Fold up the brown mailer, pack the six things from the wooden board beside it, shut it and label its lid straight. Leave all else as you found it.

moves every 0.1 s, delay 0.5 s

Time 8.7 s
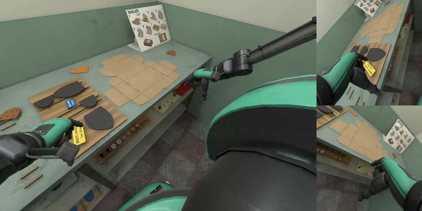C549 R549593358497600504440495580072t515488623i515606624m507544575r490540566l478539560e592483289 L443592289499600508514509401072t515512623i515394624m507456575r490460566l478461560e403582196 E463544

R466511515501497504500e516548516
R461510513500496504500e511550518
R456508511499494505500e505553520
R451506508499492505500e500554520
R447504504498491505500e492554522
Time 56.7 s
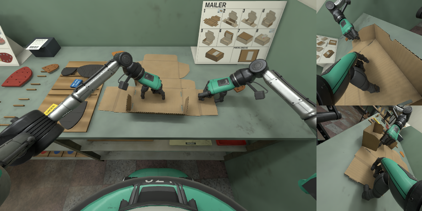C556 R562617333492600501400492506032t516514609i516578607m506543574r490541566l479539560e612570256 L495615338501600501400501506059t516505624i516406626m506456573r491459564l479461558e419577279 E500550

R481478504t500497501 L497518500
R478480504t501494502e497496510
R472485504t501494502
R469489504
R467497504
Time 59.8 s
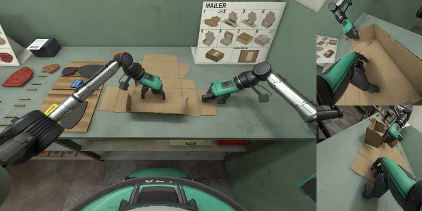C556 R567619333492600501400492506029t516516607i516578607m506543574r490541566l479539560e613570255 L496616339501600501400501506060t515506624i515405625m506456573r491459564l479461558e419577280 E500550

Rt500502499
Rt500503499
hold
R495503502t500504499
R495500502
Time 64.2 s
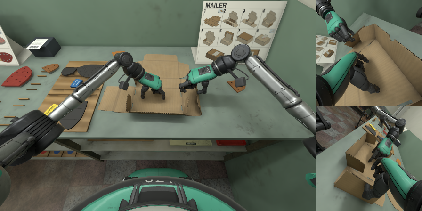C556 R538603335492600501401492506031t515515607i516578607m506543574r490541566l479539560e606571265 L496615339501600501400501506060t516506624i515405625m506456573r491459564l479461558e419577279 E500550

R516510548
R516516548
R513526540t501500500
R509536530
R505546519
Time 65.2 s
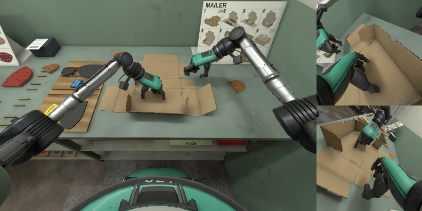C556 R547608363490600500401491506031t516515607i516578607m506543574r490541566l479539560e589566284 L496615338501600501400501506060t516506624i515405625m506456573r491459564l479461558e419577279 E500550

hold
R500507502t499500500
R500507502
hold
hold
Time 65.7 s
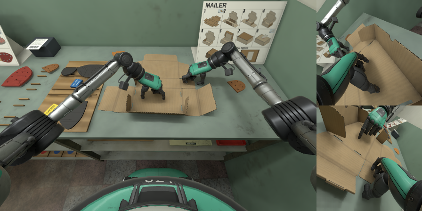C556 R547619364491600501401491506030t517515607i516578607m506543574r490541566l479539560e586569285 L496615339501600501400501506060t515506624i515405625m506456573r491459564l479461558e419577279 E500550

R495505502
R491504502
R489504503t499499500
R491504502
R494504502
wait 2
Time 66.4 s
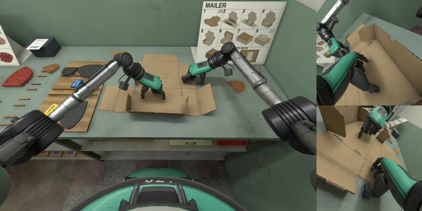C556 R546619364492600501401492506030t516516607i516578607m506543574r490541566l479539560e586569285 L496615339501600501400501506060t515506624i515405625m506456573r490459564l479461558e419577279 E500550

R497502502t500502500
R497500501 Lt500495501
R496496502t500503499
R496494502
R496495502
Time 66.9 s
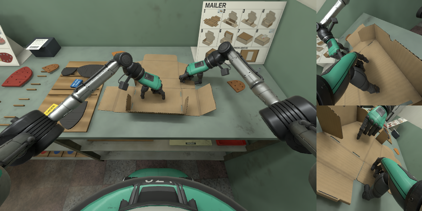C556 R543619364492600501401492506032t516514607i516578607m506543574r490541566l479539560e585569285 L495615339501600501400501506060t515506624i515405625m506456573r491459564l479461558e419577279 E500550

R496498501t499504498
hold
Rt500504498
R496500502t500505498
R495496502e502496501
R494491502t500505497
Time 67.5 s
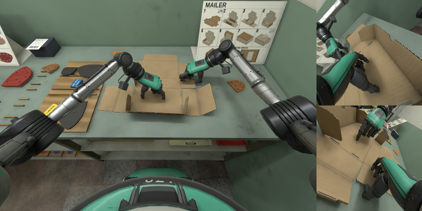C556 R543617364491600501401491506032t516514608i516578607m506543574r490541566l479539560e585569285 L495615339501600501400501506060t516506624i515405625m506456573r491459564l479461558e419577279 E500550

R492488502
R490487502
R486486502
R483485502
R478485502t500503498
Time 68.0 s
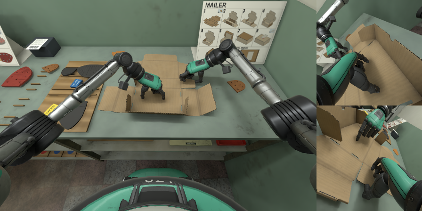C556 R543616364491600501401491506031t516515608i516578607m506543574r490541566l479539560e586567285 L495616339501600501400501506060t516506624i515405625m506456573r491459564l479461558e419577279 E500550

R473486503
R467492503499499502500t500501499
R463499503499499505500
R463511503499500506500t500498500
R466521504499500507500t500496501
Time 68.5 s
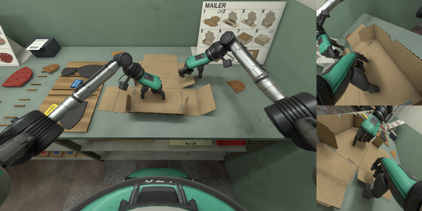C556 R540607365492600501401492506029t516517606i516578607m506543574r490541566l479539560e586566287 L495616339501600501400501506061t516506624i515405625m506456573r491459564l479461558e419577279 E500550

R471527504499500507500t501493502 Li500501501
R473524504500500508500t501494501
R477521503500500507500t500496500 Lt499495501i500502501m500500499
R482523502500500506500t500497500 Lt499490501i500506500m500500498r500500499l500499499
R489517502500500504500 Lt499485502i500511501m500500497r499500497l501499498
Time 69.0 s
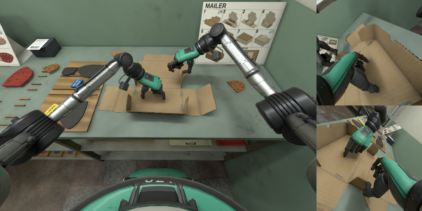C556 R523602366486599502401486505023t515523604i516578607m506543574r490541566l479539560e579567290 L496616339501600501400501506060t515505624i515404625m506456573r490459564l479461558e420577280 E500550

Lt500481502i501515501m500500497l501499497
R500502503t500500499 Lt500483501i501512501m500500497r500500497
Lt500486501i501510501m500500497r500500497l500500498
Lt500487501i501509501m500500497l500500498
Rt500500499 Lt499489502i500506501m500500497r500499497l500499498
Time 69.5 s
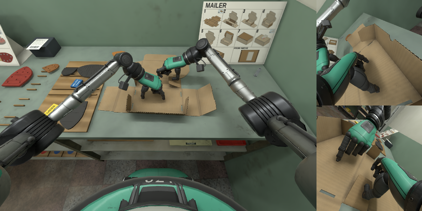C556 R511614366475597501403475505032t516514607i516578607m506543574r490541566l479539560e571571289 L496616339501600501400501506060t515506624i515405626m506456571r490459564l478461558e419577279 E500550

R502499502t500503499i500497500 Lt499492502i500504501m500499498r500499499
R512488502500500497500t501505499i501495500 Lt499493501i500503500m500500501r500499500
R523478502500500493500t501505499 Lt499494501i500502500m500500503r500500502l500501502
R533484504499500489500t501505500i501496500 Lt499493501r500500503
R538497505498500487500t500504500i500496499m500500499l500500499 Lt499494501m500500503l501501502
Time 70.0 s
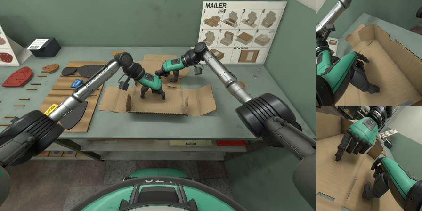C556 R511614366474597501403474505031t516515607i516578607m506543574r490541566l479539560e571571289 L496616339501600501400501506060t516506624i515405625m506456566r490459559l479460554e419577279 E500550

R540505507498500486500t500509498i501490497m500500497r500500497l500500497e514485503 L498517500i500501501r500500502l501500502
R539507507499500487500t501513496i502487495m500500497 Lt500495501m500500502r500501502
R525504506499500492500t501512496i502489496m500500497r500500497l500500497 Lm500500502l500500502
Rt500493502i499507503m500500502r500500502l500500502 Lr500500502
Rm500500502r500500502l500500502 Lt499494501r500500501
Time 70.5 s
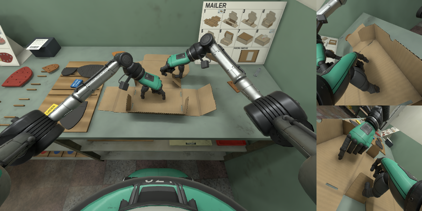C556 R521608366485599501401485505022t517521606i517573608m506543574r490541566l479539560e578567290 L496616339501600501400501506061t515506624i515405625m506456568r490459561l478460555e419577279 E500550

Rm500500502 Lt499493501i500502500
R500502502m500500502r500500502l500500501 Li500503500m500500499r500500499l500500499
R500502502500500500500t500499500 Lr500500498
Rt500505500i500495500 Li500502501
Lt499494501
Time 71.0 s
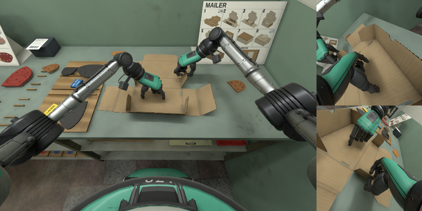C556 R535609367500600500400500506011t517529605i518565606m506543572r490540564l479539558e581563290 L496615338501600501400501506060t516506624i515405626m506456571r490459563l479460557e419577279 E500550

Ri500495500 Li500501500r500500501
Ri501495500 Lt499495501m500500501l501500501
Rt501502500i501495500 Lt499493501i500502500
Rt501502500i501495500 Lt499494501
Rt500503500i500495500 Li500501501
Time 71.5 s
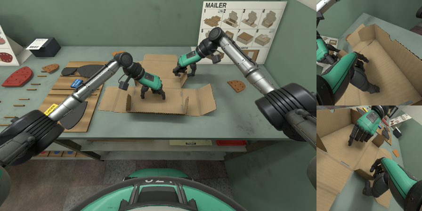C556 R534609367500600500400500506015t517526606i517567608m506543574r490540566l479539559e581563290 L496615338501600501400501506060t516506624i515405626m506456570r490459562l478460556e419577279 E500550

Rt500504500i500495500 Lt499495501
Rt500504500i500495500
Rt500504500i501495500 Lm500500501r500500501
Rt500503500i501495500 Lt499494501i500502500
Rt500503500i501495500 Lt499492501i500503500m500500499r500500499l500500499
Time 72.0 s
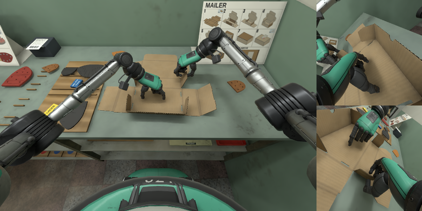C556 R534609367500600500400500506007t518530606i518560608m506543574r490540566l479539559e581563290 L496616338501600501400501506060t515506624i515405625m506456571r490459563l479460557e419577279 E500550

Rt500503500 Li500504500m500500498r500500498
Rt500504500 Li500503500m500500497l500500498
Rt500503498i500496497m500500499r500500499 Lt499493501i500502501m500500499l500500499
Rt501510493i502489492m500500497r500500497l500500498 Lt499494501
Rt503516489i504483487 Li500501501m500500501r500500501l500500501
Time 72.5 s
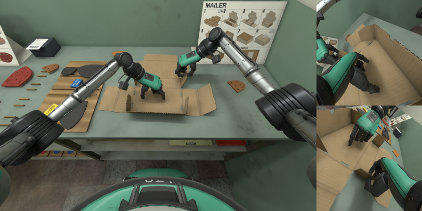C556 R534609367500600500400500506000t518535607i519553608m506543574r490540566l479539559e581563290 L496616338501600501400501506060t515506624i515405625m506456572r490459564l479460557e419577279 E500550

Rt502517488i504482486m500500497r500500497l501500497 Lt499495501m500500502
Rt502518488i504482486m500500497r500500497 Ll500500501
R502501502t502518489m500500497l501501498 Lr500500501l500500501
R502499501502500499500m500500497r500500497l500500498 Li500502500
R502496497505500499500m500500497l500500498 Lt499494501
R501493492509501499500i504482486m500500497r499500497l500500498 Li500503500m500500499r500500499l501500499
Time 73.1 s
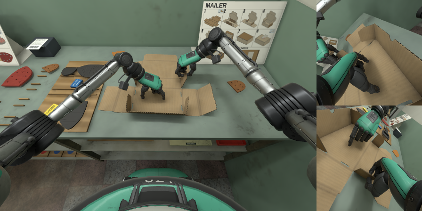C556 R534609367500600500400500505000t518537606i519552608m506543572r491540564l478539557e581563290 L496615338501600501400501506060t515506624i515405626m506456570r490460562l479460556e419577279 E500550

R501491486513501499500 Li500502500
R501492482516500499500m500500497r500501498l500501498 Lt499495501
R501494478518500500500 Li499501501m500500501r499500500l500500501
R500497476518500500500 Lr499500501
R499501474518500499500m500500497r499501499l500501499 Li498501500
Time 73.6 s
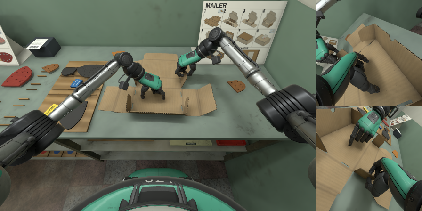C556 R534608366500600505400500505000t518537606i519552608m506544568r491540560l479540554e586566287 L496615338501600501400501506060t516506624i515405625m506456571r490460563l478460557e419577279 E500550

R499506474518500498500 Li498503500r500500501
R499511473517500499500 Lt500492501i499506500m500500499r500500499l500500499
R500515475516500499500r500502499 Lt500493501i499505501m500500498r500499498l500500498
R500517479514500499500 Lt500494501i499504501
R500518485512500499500 Lt500495501i499503501
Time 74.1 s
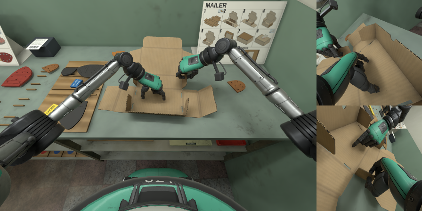C556 R534604358501593536400499506000t517538606i519552608m506545565r490541557l479541552e601571271 L496615338501600500400501507060t515505624i517404626m506456571r490460563l479460557e419577279 E500550

R501517490509500499500 L498517501499499501500l501500500
R502515494506500499500 Lt500496501i499502500m500500501r500500501l501500501
Li499503500
Lt501495501
hold
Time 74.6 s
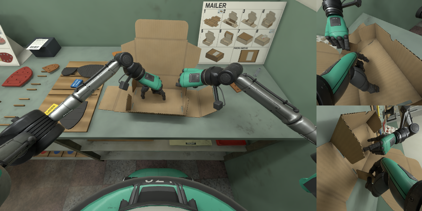C556 R533606347503578562400499506000t517538606i519552608m506545562r490543556l478542551e611573255 L496616339501600501400501506060t515505624i516403626m506456570r490459562l478460556e419577280 E500550

hold
R502508503 L497496501t501496501i499502501m500500501
L497474501r500501501l500500501
R502508502 L499453502
R501506500 L499448500500499500500t500501499i500499499m500500503r500501503l500501502
L497461496500493500500r500500502l500500502
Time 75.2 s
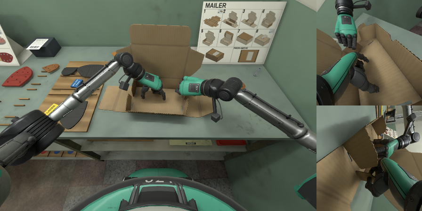C556 R533608344503572569400499505000t517538606i519552608m506545562r490543556l478542551e612573251 L496616338501600501400501506060t515505624i516404625m506456570r490459563l479460557e419577280 E500550

L494477494500486500500r500500502e484494495
L491489492499482500500t500501500l500500501
L491492491499481500500
L491494491500481500500
L491493492500482500500
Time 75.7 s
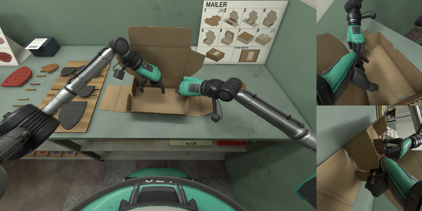C557 R533609344503573569400499505000t517538606i519551608m506545562r490543556l478542551e612573250 L495598337500600500400500504056t515501624i515405626m506456573r490460565l479461558e417572281 E500550

L491493491500482500500
L491494491500481500500
L491494491500481500500
L491493492499482500500
L491493492499482500500
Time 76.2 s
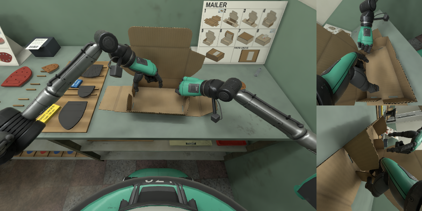C557 R533609344503573569400499505000t517538606i519551608m506545562r490543556l478542551e612573250 L490592333500600500404500472058t515503624i515404625m506456574r490460566l478461560e407572275 E500550

L490494491500481501500
L490494491500481501500
L492493492500483500500
L495496495500489500500
hold
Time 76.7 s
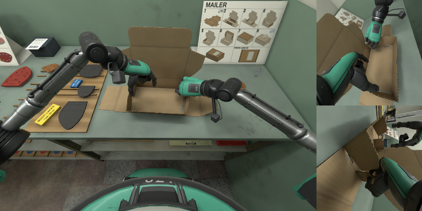C557 R533609344503573569400499505000t517538606i519551608m506545562r490543556l478542551e612573250 L485588328501600500418500443058t515503624i515404625m506456574r490460566l478461560e401572269 E500550

hold
hold
hold
hold
L501499499
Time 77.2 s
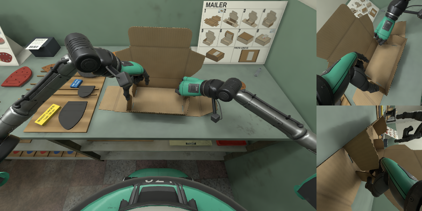C557 R533609344503573569400499505000t517538606i519551608m506545562r490543556l478542551e612573250 L481586325500600501437501423058t515503624i515404625m506456574r490460566l478461560e399572266 E500550

hold
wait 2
Lt500501500i500498500m500500501
Lt500509499i501489497m499496513r500501505l501500501
Lt497520494i503479491m498476534r498491529l501501514
Lt498526487i505472484m498436537r495455547l497480540
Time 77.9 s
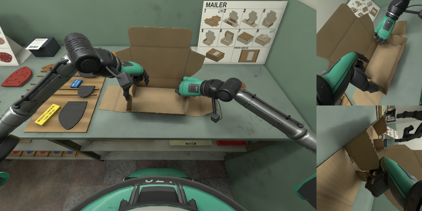C557 R533609344503573569400499505000t517538606i519551608m506545562r490543556l478542551e612573250 L482585324500600500436500423058t515503624i515404625m506456574r490460566l478461560e399572267 E500550

Lt501523485i504481488m499423519r495419533l492437538
Lt500514489i503487491m500444500r499427510l489417507
Lt501506494m500475494l493438483
Lt501502497m500490495r502484492l499473481
Rt504517490i504482485 Lr501491494l501492492
L499501500500496500500t500495505i500507506m500505505r501503504l503506506
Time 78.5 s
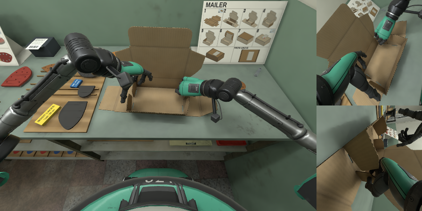C557 R533609344503573569400499505000t517538606i519551608m506545562r490543556l478542551e612573250 L482585324500600500436500423096t514530613i520376611m504398617r484417615l475439602e399572267 E500550

L498501499501489499500t500488509i500513510m500512510r501509509l502510510
L498502498502484498500t500488509i500508506r500510508l501505505
L497503498503483497500t500495504i500507505r500505503l500501501
L497503498503483497500t500502499i500503502r500502501
L497503498503482498500t500503498
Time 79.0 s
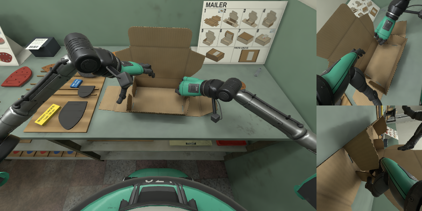C557 R533609344503573569400499505000t517538606i519551608m506545562r490543556l478542551e612573250 L481585324500600501438501422096t515535608i521372609m504372610r487372607l470378587e399572267 E500550

L498502498503482498500t500500499
L498503498503482498500t500497502
L498502498503482498500t500498501i500502501m500501501
L498503498503482498500t500494503i500504502m500502501
L498503498503483498500t500499501i500501500m500501500
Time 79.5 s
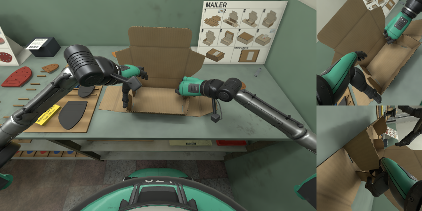C557 R533609344503573569400499505000t517538606i519551608m506545562r490543556l478542551e612573250 L480587323504600506464507407096t515527615i521383617m504382619r488382615l472386595e399575263 E500550

L498503498503483498500i500498499m500499499
L498504498503483498500
L498506498503482497500m500499500
L498517498502486498500
L499534498501493499500e497506486
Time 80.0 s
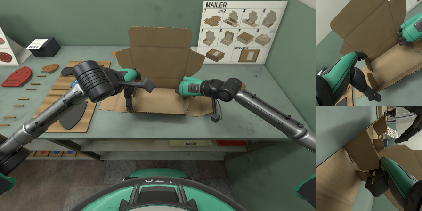C557 R533609344503573569400499505000t517538606i519551608m506545562r490543556l478542551e612573250 L479588322505599513495513401096t515522617i521386619m504384619r488382615l472386595e403579262 E500550

L500536505e494502488
L501521518e501500500
L502506527e507499509
L503502527e508499512
L502503520t499500500
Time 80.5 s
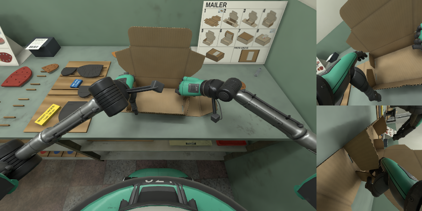C557 R532609344503573569400499505000t517538606i519551608m506545562r490543556l478542551e612573250 L478595321505598519521517404096t515523617i521383618m504382619r488382615l472386595e406584259 E500550

L501507511
L500510504t500499500
L500513501t501499500
L500512500t501499500
L499511501
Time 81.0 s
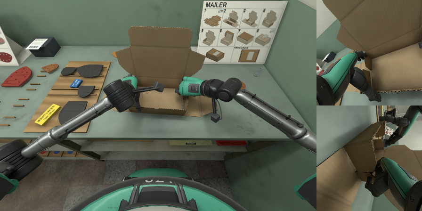C557 R533609344503573569400499505000t517538606i519551608m506545562r490543556l478542551e612573250 L478601332505598518521517404096t515524617i521383618m504383619r488382615l472386595e408584261 E500550

R501505500499500499500 Lm500503502
L499508502497500500500
Lm499504503
Rt502509495i502490493
Rt500501500i500499500 Lm499505503
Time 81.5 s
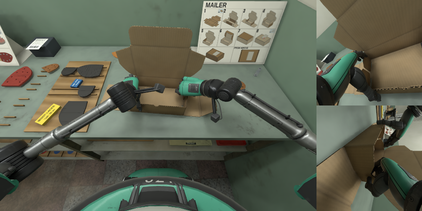C556 R533609344503573569400499506000t517538606i519551608m506545562r490543556l478542551e612574251 L479604333505598521521520404096t515523617i521383618m504380617r488382615l472386595e408585260 E500550

Rt500499500i500501500 Lm499505504
Rt500498500i500502500
Rt500497500i500502500 Lm499506504
Rt501497501i500503500
Rt500492501i499510500m500499505r500498503l500499503 Lm500509504
Rt500487500i498515499r500499503
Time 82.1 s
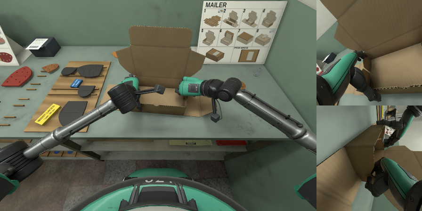C556 R533609344503573568400500505000t517537606i519552608m506545562r490543556l478542551e612574251 L479604333504597522521521404096t515523616i521383618m504380617r488382615l472386595e408585260 E500550

Rt499487499i498515499m500499511r500498506l501498506 Lm501510504
Rt499493500r500499504 Lt500499501m501511504
Rt500498500m500500508l500500503 Lm501512504
Rm500501508r500500502l500500502
R500492499m500501509r500500502l500500502 Lm500513504
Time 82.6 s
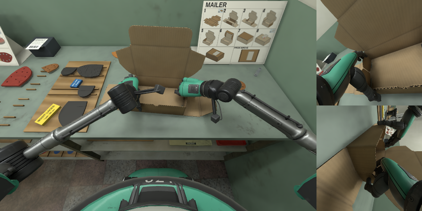C556 R533610344504573568400500506007t517530607i519560608m506544564r490542558l478541552e612573250 L478604333504597522521521404096t515524616i521383618m503379618r488382615l472386595e408585260 E500550

R500471494m500502509r500500502
R501455490498500501500m500501502r500500502 Lm500514504
R504456489495500501500m500500496
R508468491490499502500 Lm500514504
R513480495484499503500
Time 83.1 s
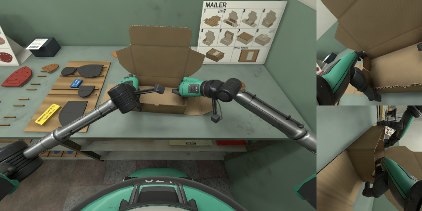C556 R533609343504573568400500506022t517521606i517572607m506543574r490541563l478540558e612573250 L478604333504597522521521405096t515524617i521383618m504379618r488382615l472386595e408585260 E500550

R516489498481499504500 Lm500515505
R516492499480499505500m500500499 Lt500498500
R516493499480499505500 Lm500515505
R516492499480499504500 Lm500516505
R516492499481499504500
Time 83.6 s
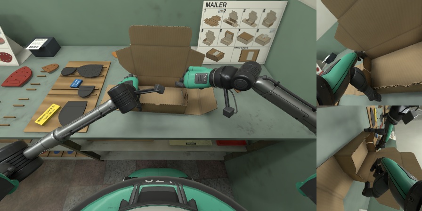C556 R535591338502579561400498505022t517521606i517572607m506544575r490541565l478539559e617564252 L478604333504597523521521405096t515524617i521383618m504380618r488382615l472386595e408585260 E500550

R515492498481499504500 Lm500517505
R515493498481499504500 Lt500500501
R516493499481499504500 Lt500501500
R512495499485499503500 Lm500517505
R506498500492500502500 Lm500518505
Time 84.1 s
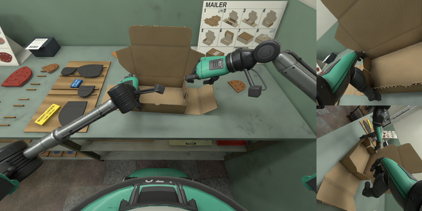C557 R543587335494595531400492505022t517521606i517572607m506544574r490541565l478539559e617561257 L478604333504597523521521405096t516522617i521383618m504381618r488382615l472386595e408584260 E500550

hold
R500500501
hold
Lt499500500m500518505
Lm499519505
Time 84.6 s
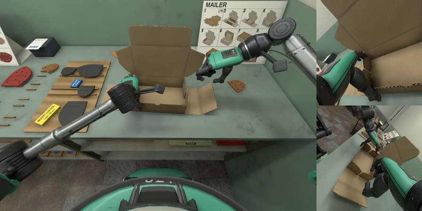C557 R550584332486599502401486506022t517521606i517572607m506544574r490541565l478539559e615561261 L478604334504597523521522405096t515523617i521383618m504381618r488382615l472386595e408584260 E500550

R499500500
hold
R500500500
hold
Lm500520504
Ri500500501
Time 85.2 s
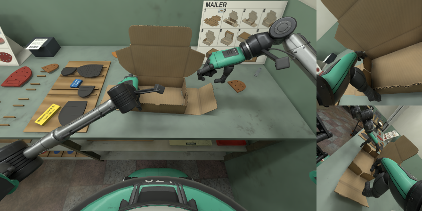C557 R550584332486599501401486507022t517521606i517572607m506544574r490541565l478539559e615561261 L478604334504597523521522405096t515523617i521383618m504381618r488382615l472386595e408584260 E500550

Rt500499504i499504506m500500504r500499501
Rt501490513i500514514m499501520r500497512l501498506
Rt502478517i502525516m498522542r499507538l501500526 Lm500520505
Rt500472512i503527509m498555544r496542553l497523545
Rt500478503i504516501m499553527r498568539l492559537
Rt497489499i503506499m500534507l493561515 Lt500500501
Rt497496499i502502500m500516500r500524500l496536497
Rr500508499l500512495 Lt501500500
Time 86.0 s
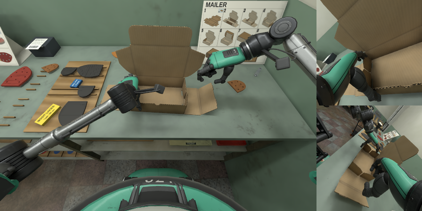C557 R550583332486599501401486507033t518515616i516583619m506543589r490538574l479538564e615561261 L478604334504597523521522405096t515523617i521383618m504382618r488382615l472386595e408584260 E500550

Rl500506497
hold
R501502500t500502500i500494501m500498499r500498499l500501500
R508508499t500508501i500489501m500492499r500492500l501494503
R516516497t500512501i500486501m500489500r500489500l501492504 Lm499521505
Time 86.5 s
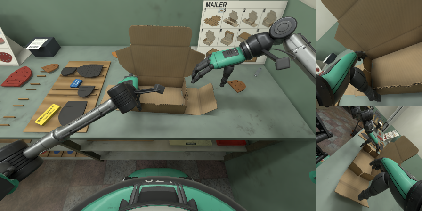C557 R550583332486599501401486507096t515488623i521606624m504603626r487603622l472599605e615561261 L478604334504597523521522405096t515524617i521383618m504382618r488382615l472386595e408584260 E500550

R520521496t500515501i500488500m500487500r500488500l500493503
R519522497t500513500i500488500m500487500r500489500l500494503
R515525498t500512500i500489500m500488500r500489500l500493503
R511527499t500513500i500488500m500488500r500488500l500489502
R506529500t500512500i500489500m500488500r500488500l500490501 Lt500499500
